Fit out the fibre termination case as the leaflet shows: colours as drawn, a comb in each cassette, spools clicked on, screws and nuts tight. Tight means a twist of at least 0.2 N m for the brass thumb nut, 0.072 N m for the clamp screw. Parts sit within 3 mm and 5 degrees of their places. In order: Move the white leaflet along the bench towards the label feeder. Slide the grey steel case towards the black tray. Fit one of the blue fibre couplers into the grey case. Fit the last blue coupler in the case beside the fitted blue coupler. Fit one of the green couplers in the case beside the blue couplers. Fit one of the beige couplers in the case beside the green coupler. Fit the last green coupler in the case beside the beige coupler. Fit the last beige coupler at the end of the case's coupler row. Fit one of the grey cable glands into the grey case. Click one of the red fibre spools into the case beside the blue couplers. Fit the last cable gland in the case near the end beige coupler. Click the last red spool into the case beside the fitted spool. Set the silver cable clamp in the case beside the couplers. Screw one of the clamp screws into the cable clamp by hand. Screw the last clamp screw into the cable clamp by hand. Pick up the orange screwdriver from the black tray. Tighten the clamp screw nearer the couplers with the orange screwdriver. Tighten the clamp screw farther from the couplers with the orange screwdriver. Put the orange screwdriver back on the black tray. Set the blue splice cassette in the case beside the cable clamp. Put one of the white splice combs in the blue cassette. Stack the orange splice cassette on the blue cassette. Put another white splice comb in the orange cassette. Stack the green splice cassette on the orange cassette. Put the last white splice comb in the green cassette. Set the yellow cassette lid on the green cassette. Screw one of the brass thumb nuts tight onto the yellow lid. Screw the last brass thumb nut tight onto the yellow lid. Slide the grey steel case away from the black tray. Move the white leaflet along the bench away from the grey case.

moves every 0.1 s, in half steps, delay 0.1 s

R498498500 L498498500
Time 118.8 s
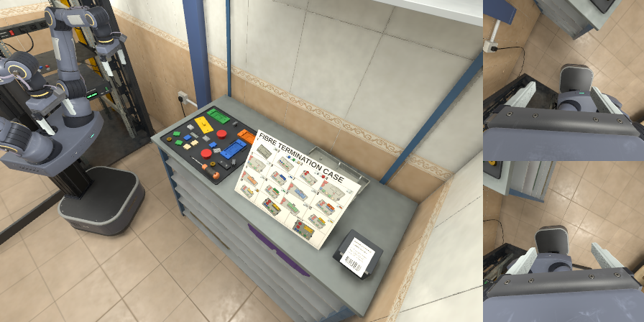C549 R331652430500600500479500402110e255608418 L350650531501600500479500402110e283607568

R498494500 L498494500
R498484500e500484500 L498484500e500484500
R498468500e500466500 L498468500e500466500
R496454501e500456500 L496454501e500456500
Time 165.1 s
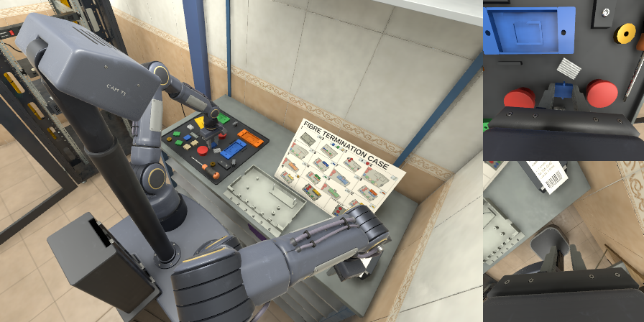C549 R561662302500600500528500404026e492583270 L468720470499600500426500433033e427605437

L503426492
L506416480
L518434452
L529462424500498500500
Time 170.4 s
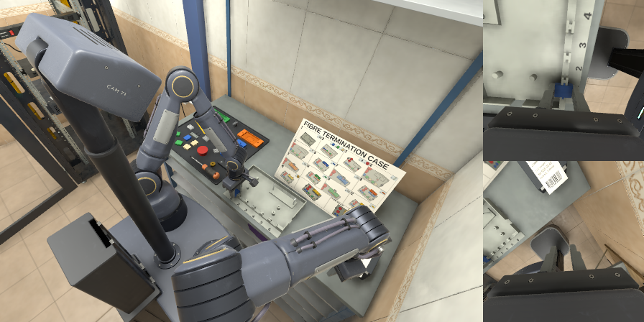C549 R561662302500600500528500404026e492583270 L499717395500600500433500426033e458594410

hold
hold
R497498500
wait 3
L497474500
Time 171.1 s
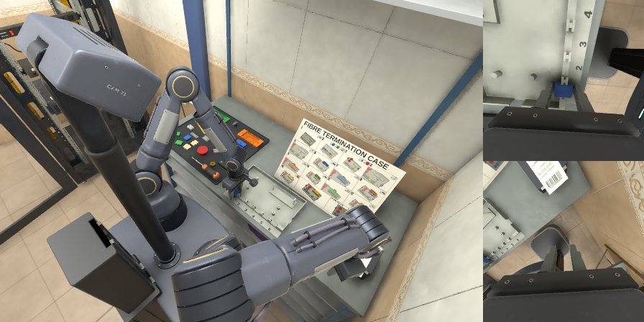C549 R561662302500600500528500404026e492583270 L498718395500600500433500426043e458594410

L496450501500502500496
L489432514
L477428531500500500500
L457452553
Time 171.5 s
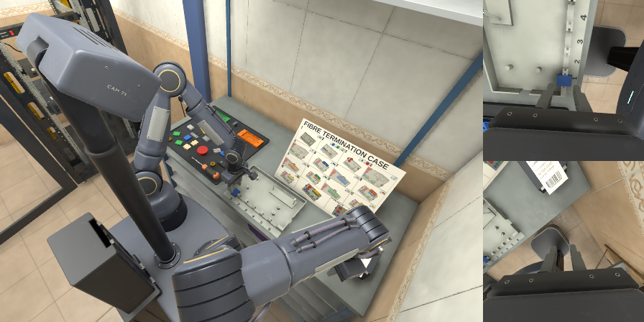C549 R561662302500600500528500404026e492583270 L498708396500600501432500426039e449590410

L442478573
L435494585
L435498585
L435500583
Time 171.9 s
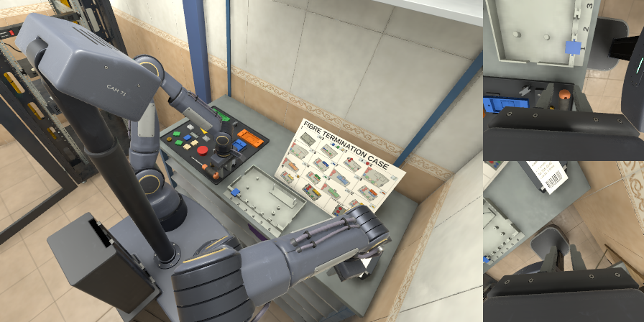C549 R561662302500600500528500404026e492583270 L485702413500600500432500426039e433587413

L437498581
L435498585
L435500585
L437500584
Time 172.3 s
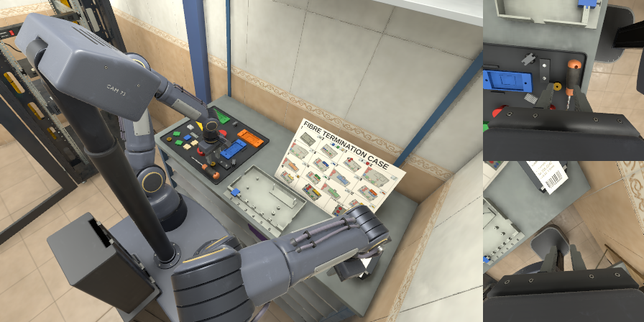C549 R561662302500600500528500404026e492583270 L473702429500600500432500426039e421587414

L438498583
L435498583500500500500
L435498583
L437500581
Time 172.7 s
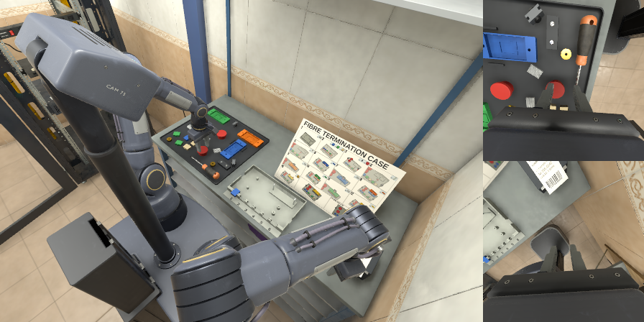C549 R561662302500600500528500404026e492583270 L458702450500600500432500426039e415588416

L437500584
L438500583500502500500
L440500578
L440504578
